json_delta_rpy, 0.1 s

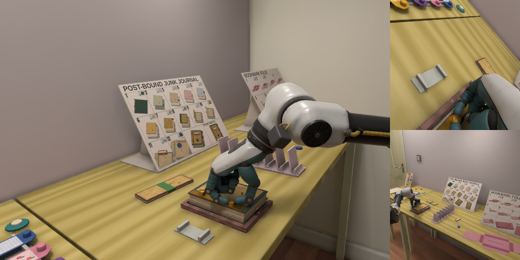R 480 -342 811, 0 0 -100, 93 -37 0, 2, tips 14 34 106, 18 58 108, 6 43 71, -10 41 63, -21 40 56. Base. Camera 587 124 1092, -9 -96 -25, -99 10 -5

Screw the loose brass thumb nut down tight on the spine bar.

{"arm": {"position": {"x": 0.2, "y": -0.1, "z": -0.4}, "rotation": {"roll": -0.1, "pitch": -0.1, "yaw": -10.1}, "grip": 0.00, "little": {"little_x": 0.0, "little_y": 0.0, "little_z": -1.2}}}
